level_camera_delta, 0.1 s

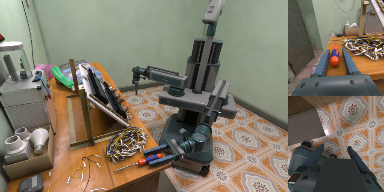R -49 743 1410, 0 100 0, -9 0 100, 80. L 41 507 410, -93 1 -38, -38 1 93, 42. Camera 1274, 2 49 87, 100 -4 0

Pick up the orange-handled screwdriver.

L500500500500500500460
